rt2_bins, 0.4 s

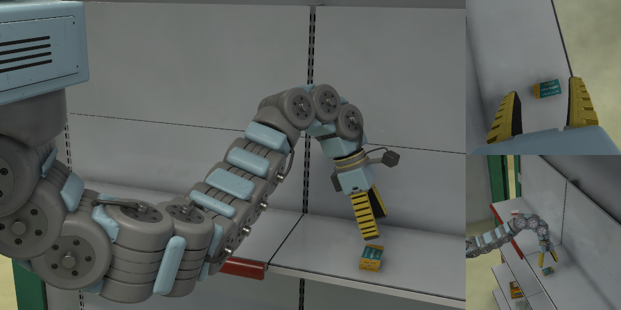R 696 -367 82, 1 -41 -91, -100 -1 0, 83. Base. Camera -397 -503 564, 88 36 -30, 38 -93 0

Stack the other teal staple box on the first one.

0 127 131 143 128 128 128 26 128 128 128
